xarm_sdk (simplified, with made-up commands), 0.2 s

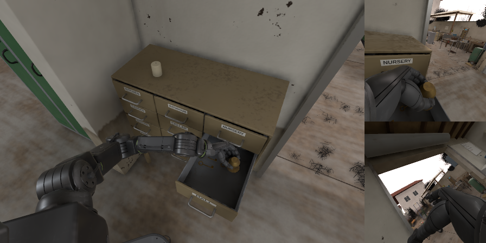R 540 -106 530, 38 92 11, 86 -39 34, 81, tips 13 -10 103, 18 89 104, 3 90 105, -11 90 102, -24 88 86. L 541 233 210, 45 -62 -64, -79 -61 3, 30, tips 12 -19 105, 17 -64 105, 3 -59 106, -10 -56 102, -23 -58 92. Camera 300 -23 840, 14 61 -78, 96 -28 -4
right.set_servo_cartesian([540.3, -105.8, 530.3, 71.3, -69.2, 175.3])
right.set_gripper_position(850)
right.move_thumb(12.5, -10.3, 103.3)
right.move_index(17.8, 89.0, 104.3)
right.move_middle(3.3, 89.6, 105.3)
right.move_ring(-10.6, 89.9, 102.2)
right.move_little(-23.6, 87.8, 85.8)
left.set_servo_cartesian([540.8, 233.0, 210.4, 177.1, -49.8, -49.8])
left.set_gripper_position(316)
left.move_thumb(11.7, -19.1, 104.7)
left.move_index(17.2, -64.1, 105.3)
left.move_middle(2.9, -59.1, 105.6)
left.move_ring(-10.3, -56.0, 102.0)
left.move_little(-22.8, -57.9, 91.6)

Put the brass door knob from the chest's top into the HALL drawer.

right.set_servo_cartesian([540.3, -105.7, 530.3, 71.1, -69.1, 175.4])
left.set_servo_cartesian([540.7, 230.8, 205.2, 177.0, -49.7, -50.0])
left.set_gripper_position(157)
left.move_thumb(12.8, -32.1, 102.1)
left.move_index(17.2, -57.1, 104.2)
left.move_middle(3.2, -53.3, 103.4)
left.move_little(-22.8, -57.8, 91.6)
